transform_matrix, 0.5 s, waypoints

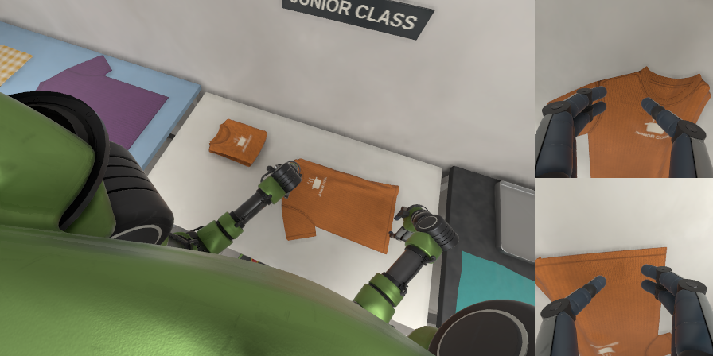R 436 -358 91, 0 1 -100, -100 -1 0, 48, tips 0 -33 145, 12 32 147, -12 31 147. L 432 76 91, -1 0 -100, 100 1 -1, 47, tips 0 33 146, 12 -31 147, -12 -32 147. Base. Camera 88 22 930, 38 16 -91, 38 -93 0
right matrix: 0.009 -1.000 -0.004 0.436 -1.000 -0.009 0.006 -0.358 -0.006 0.004 -1.000 0.091; gripper: 0.048; thumb: 0.000 -0.033 0.145; index: 0.012 0.032 0.147; middle: -0.012 0.031 0.147
left matrix: -0.007 1.000 -0.007 0.432 1.000 0.007 -0.002 0.076 -0.002 -0.007 -1.000 0.091; gripper: 0.047; thumb: 0.000 0.033 0.146; index: 0.012 -0.031 0.147; middle: -0.012 -0.032 0.147
base: 0.000 0.000 0.000

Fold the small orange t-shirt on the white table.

right matrix: 0.009 -1.000 -0.004 0.441 -1.000 -0.009 0.006 -0.359 -0.006 0.004 -1.000 0.016; thumb: 0.000 -0.034 0.146; index: 0.012 0.032 0.146
left matrix: -0.007 1.000 -0.007 0.426 1.000 0.007 -0.002 0.063 -0.002 -0.007 -1.000 0.016; gripper: 0.048; index: 0.012 -0.032 0.147
